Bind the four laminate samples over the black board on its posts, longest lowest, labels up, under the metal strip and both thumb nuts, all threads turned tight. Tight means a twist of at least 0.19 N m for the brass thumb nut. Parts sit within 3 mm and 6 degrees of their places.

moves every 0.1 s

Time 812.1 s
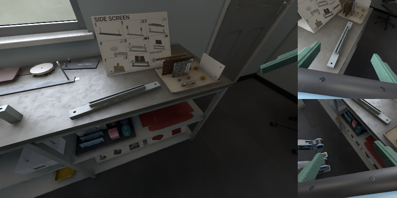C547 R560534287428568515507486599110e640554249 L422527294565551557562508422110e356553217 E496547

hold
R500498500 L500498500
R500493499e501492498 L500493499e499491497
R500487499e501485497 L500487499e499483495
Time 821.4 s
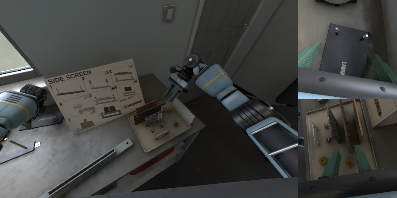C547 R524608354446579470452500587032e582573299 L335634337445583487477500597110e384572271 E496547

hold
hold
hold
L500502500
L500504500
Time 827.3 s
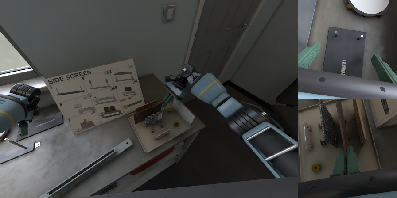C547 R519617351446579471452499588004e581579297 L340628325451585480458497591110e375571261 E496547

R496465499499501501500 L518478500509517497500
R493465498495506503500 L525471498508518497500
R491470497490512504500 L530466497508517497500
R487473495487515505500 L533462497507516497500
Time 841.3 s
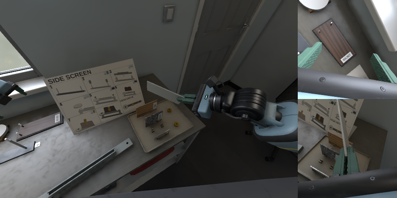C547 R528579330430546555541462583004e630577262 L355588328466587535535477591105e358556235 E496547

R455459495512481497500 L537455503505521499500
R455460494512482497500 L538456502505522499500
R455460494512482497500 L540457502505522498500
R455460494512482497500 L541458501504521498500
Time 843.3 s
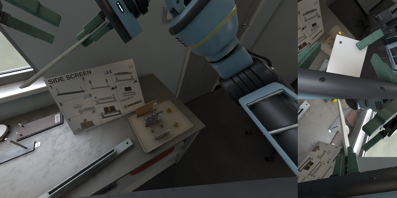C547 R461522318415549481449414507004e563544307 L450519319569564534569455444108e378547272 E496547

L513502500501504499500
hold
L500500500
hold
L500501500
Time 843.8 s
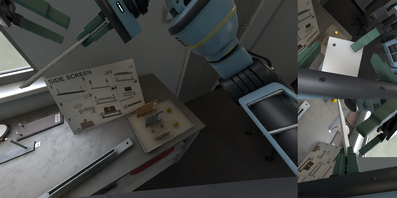C547 R461522318415549481449414507004e563544307 L453520319571563532567455441108e380548274 E496547

L502504501
R500500500500499500500 L505508503
L508512504500501500500
L510513505
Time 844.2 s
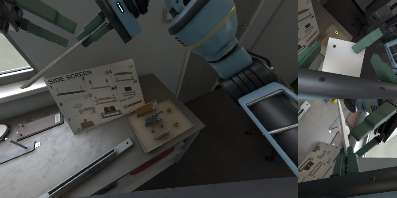C547 R461522318415549480449414506004e562544307 L455523320571563532567455440108e380550274 E496547

L509510504
L506506502
L503503501
hold
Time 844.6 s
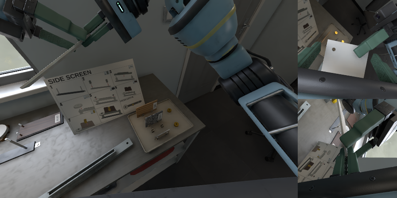C547 R461522318415549480449414506004e562544307 L458526321571563531566455440108e381552275 E496547

hold
L500500500500500501468
hold
L500500500500500500500
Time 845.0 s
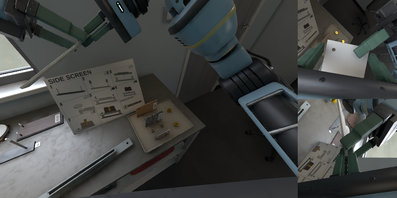C547 R461522318415549480449414506004e562544307 L458526321570564531567456440089e381551275 E496547

hold
hold
hold
R501499500500500500522
hold
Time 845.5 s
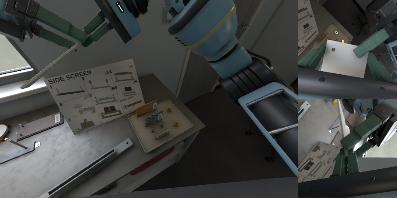C547 R461522318415549480449414506004e562544307 L458526322571564531567456440089e381551275 E496547

hold
hold
R500501500
hold
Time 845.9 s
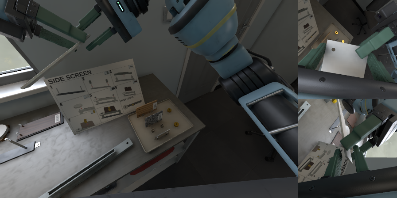C547 R461522318415549480449414506026e562544307 L458526322570564531567456440089e381551275 E496547

R504498501
R513492504
R525486506499501499500
R536482509497503498500
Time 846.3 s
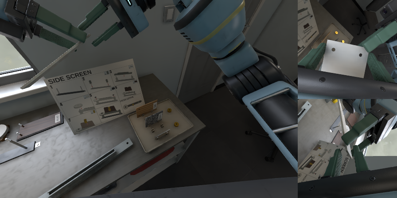C547 R467519319415549480448415507026e566542307 L458526322571563531567456440089e381551275 E496547

R541490514492506495500 L499500500500497500500
R542509520486510490500 L495500501499491501500
R539527524484512487503 L488502502498484503500
R535539525485512488500 L478504502497477504500
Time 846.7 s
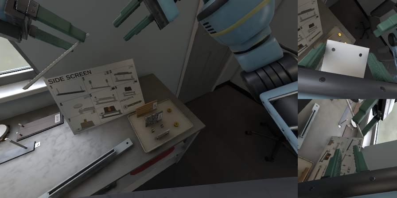C547 R484521327420557482440425528026e576541306 L455526322565565540575456450089e379550273 E496547

R530545525487511490500 L467507501496473504500
R526548524488509490500 L458509500496472503500
R524549524489508491500 L451512500496473503500
R523550524490508492500 L445516500496474502500
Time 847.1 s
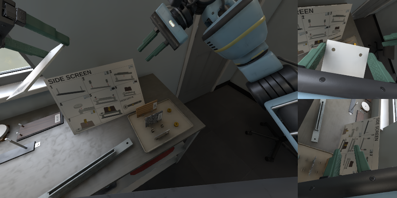C547 R496542338426565482436442550029e584548305 L438530322541570558590458487089e370547263 E496547

R522551523491508492500 L443519500496474502500
R521551522491507492500 L444520500496475501500
R520552521490507492503 L444522500496476501500
R518552520490508491500 L446524500496477501500
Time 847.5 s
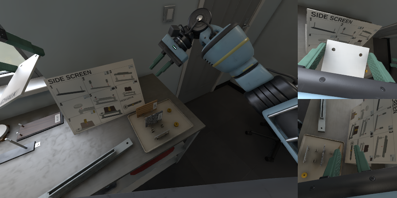C547 R505564348432570479437458565032e586555303 L413539322516575565589460524089e361549247 E496547

R517554520490509491500 L447526500496478501500
R515554518489509491500 L448528501496478500500
R513555516488509490500 L449531501496478500500
R510556514487511489500 L451533501496478500500
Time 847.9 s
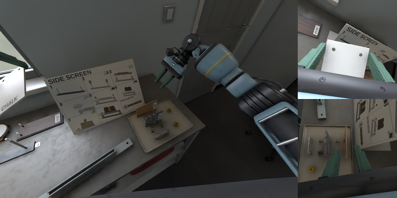C547 R511588356439575475442479579032e581560304 L391552323495578562576463554089e357549234 E496547

R506550509488511489500 L453535501495478500500
R502536503490509491500 L455537502495478500500
R500520501493506494500 L457538502495478500500
R499509500 L460541502495478499500
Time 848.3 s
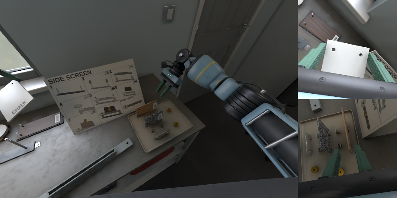C547 R513605359445578470451499587032e573563304 L371568323476582551553467578089e356550229 E496547

L463543503494477499500
L465545503494477499500
L469545503494477500500e505513515
L474542503494478500500
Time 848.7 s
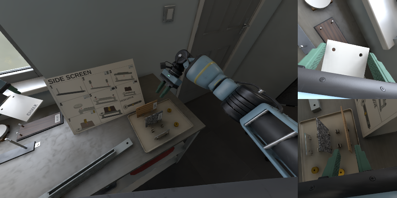C547 R512605359446578470452500588032e573563304 L355587324462587533522474594089e358555233 E496547

L478541503493478499500
L480543502492477499500
L482544502492476499500
L485544501491474499500
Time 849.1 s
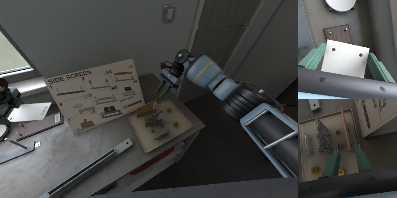C547 R512605359446579470452500588032e573563304 L345606325456589508488485598089e363564244 E496547

L488541500491474499500
L492536499491476500500
L494528498492481500500
L495521498494487500500
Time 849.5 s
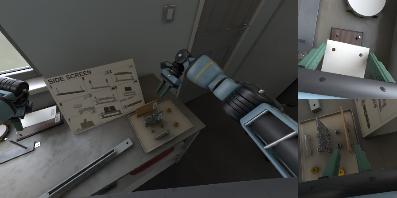C547 R512605359446579470452500588032e573563304 L340622324458589481454498589089e373570259 E496547

L497514498497493500500
L499506499
hold
hold
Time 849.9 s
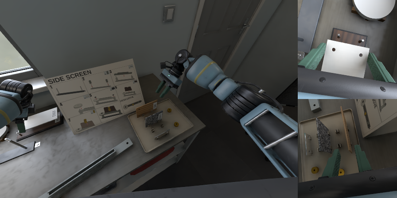C547 R512605359446578470452500588032e573563304 L339625324459588476449500586089e375571262 E496547

hold
hold
L495500498500500499500
L489500495
L483500492501500499500
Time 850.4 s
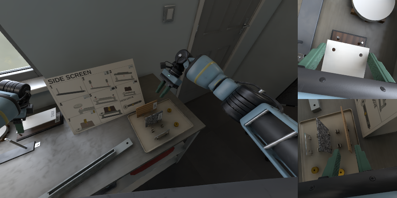C547 R512605359446578470452500588032e573563304 L337625323460588476449501586089e375570261 E496547

L480501490
L486503493500501499500
L495504497
L500503500500500500500
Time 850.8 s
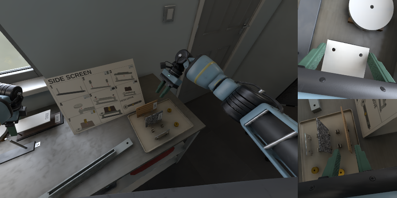C547 R512605359446578470452500588032e573563304 L331627320461589476450501586089e373570259 E496547

hold
hold
hold
L500500499
L500502499
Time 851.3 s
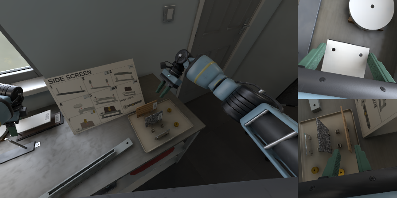C547 R512605359446578470452500588032e573563304 L331627320461589476449501586089e373570259 E496547

L500504499
L500505499
L500505500
L501505500
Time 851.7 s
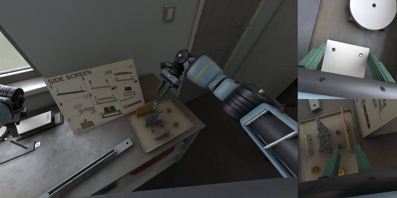C547 R512605359446578470452500588032e573563304 L331629320461589476449501586089e373571259 E496547

L501505500
L500505500
L500506500
L501505500
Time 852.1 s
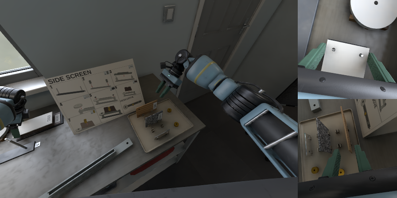C547 R512605359446578470452500588032e573563304 L331631320461589476449501586089e374572260 E496547

L500505500
L500507499
L500500500
hold
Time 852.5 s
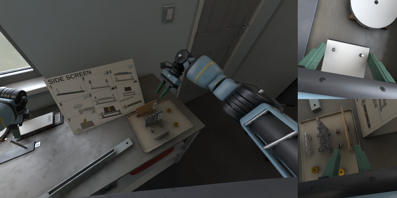C547 R512605359446578470452500588032e573563304 L331631320460589476449501586089e374572260 E496547

hold
hold
hold
hold
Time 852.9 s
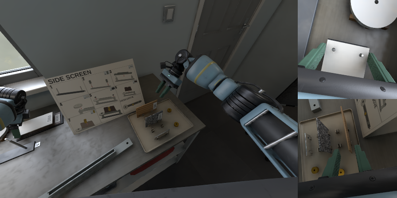C547 R512605359446578470452500588032e573563304 L331631320461589476449501586089e374572260 E496547

L500500500
L500501499500499500500
L500502499500498500500
L500503499
L501503499
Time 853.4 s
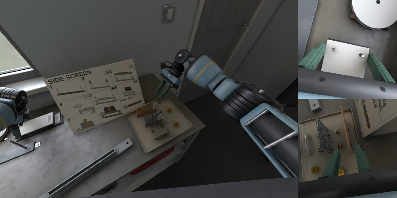C547 R512605359446578470452500588032e573563304 L331632320461589476448501585089e375572260 E496547

L501502500500501500500
L501502501500502500500
L499502501500503500500
L498503501
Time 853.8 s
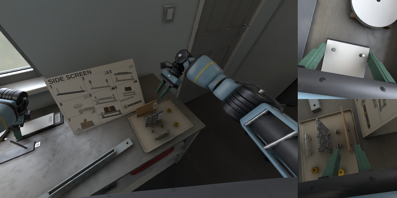C547 R512605359446578470452500588032e573563304 L331634320460589476450501587089e375573260 E496547

L499502500500501500500
L500502499
L501503499500499500500
L502503500500498499500
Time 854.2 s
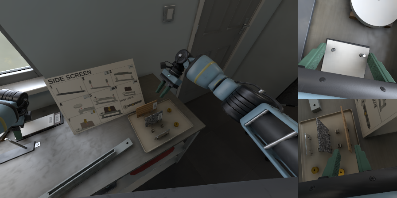C547 R512605359446578470452500588032e573563304 L331634320460589477450500587089e375573260 E496547

L501503501500497499500
L500503501500497499500
L499503500
L499502500500500500500
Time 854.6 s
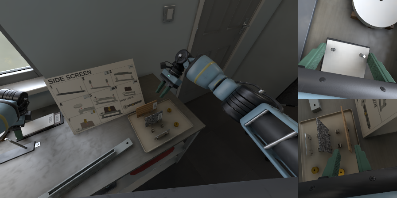C547 R512605359446578470452500588032e573563304 L331635320462589475448501585089e376573261 E496547

L500503500
L500503500501502500500
hold
L500503500
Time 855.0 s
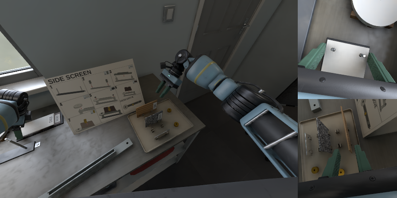C547 R512605359446578470452500588032e573563304 L331635320461589476449501586089e375573261 E496547

hold
hold
L500500500500500500500
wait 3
R497506499 L500501500500500500512
R494513498 L500500500
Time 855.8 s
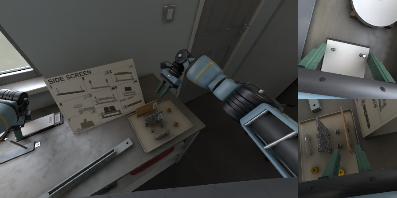C547 R512606359446578470452500588032e572563304 L331635320461589476449501586095e375573261 E496547

R492520496 L500497500
R491524495 L500493500
R491525495 L500487500
R492523496 L500482500
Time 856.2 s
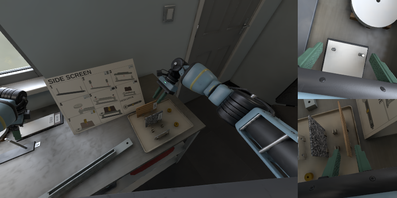C547 R508616357446578470452500588032e570568303 L331632320461589476449501586101e374572260 E496547

R493518497 L500484500
R495513497 L500489500
R498507498 L500494500
hold
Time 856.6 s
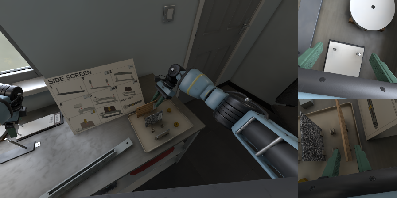C547 R506622355445578470452500588032e568570302 L331626320461589476449501586101e373570259 E496547

R500500501
R500500501500500500468
hold
hold
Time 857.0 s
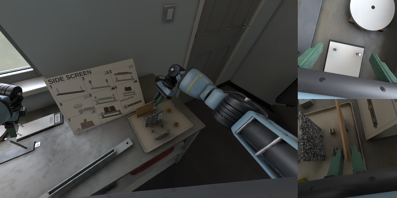C547 R506622356446578470452500588011e568570303 L331626320461589476449501586101e373570259 E496547

hold
hold
hold
L501499501502505500500
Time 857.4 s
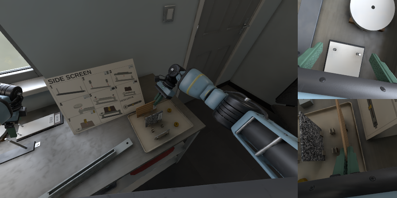C547 R506622356446578470452500588004e568570302 L332626320461589476450501586101e373570259 E496547

R500498500 L503496503504510500500
R500492499 L508488506507514499500
R499483500 L516480509509518498503
R497473499497504501500 L523472509510519498500
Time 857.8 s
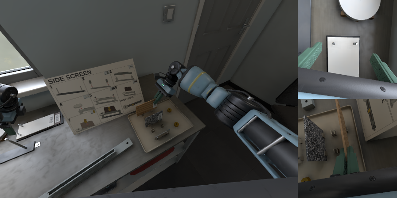C547 R506617356445578470452500588004e569569303 L337620323459591496471491595104e367569250 E496547

R493465496493508502500 L529467509510519498500
R484460491490513503500 L532463508510517498500
R474457487487517504500 L534461507509515498500
R467458482487517504500 L536459506509514499500
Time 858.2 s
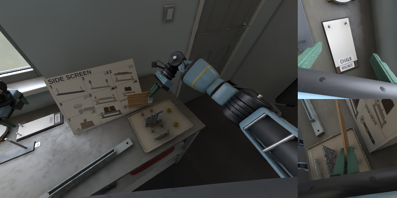C547 R498599351436571470471514595004e574567303 L351604326463591519495478597104e361563240 E496547

R464460480488516504500 L536459504509514499503
R461462479489514504500 L537458502508513499500
R460463479489513503500 L536458501508513499500
R459464478490513503500 L536459501508512499500
